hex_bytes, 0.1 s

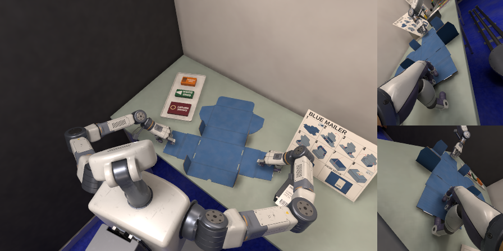R 228 1352 669, -13 99 5, -91 -14 39, 30, tips 16 16 107, 16 78 107, 6 44 74, -10 40 66, -21 39 60. L -285 1350 852, 13 99 -5, -94 14 32, 29, tips 16 -16 107, 16 -78 108, 6 -43 74, -10 -40 66, -22 -39 60. Base. Camera 1352, -10 81 58, 99 12 0

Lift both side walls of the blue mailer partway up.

80D8558058008037E2B13800800800800800800800800800800800800800800800800800800800800800B32800800800800800800800800800800800800800800800800800800
